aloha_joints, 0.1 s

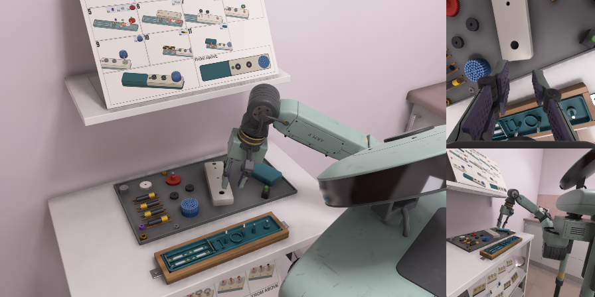R joints 92 105 -51 116 -64 101 -97, 580 -161 964, 28 4 -96, -70 -67 -23, 30. Torso joints 494. Base. Camera 38 475 1611, 56 -62 -55, -73 -68 1
[1.599, 1.839, -0.891, 2.031, -1.124, 1.761, -1.698, 0.25, 0.494, 0.000, 0.000, 0.000]

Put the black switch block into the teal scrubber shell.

[1.651, 1.775, -0.935, 1.949, -1.224, 1.715, -1.714, 0.25, 0.494, 0.000, 0.000, 0.000]
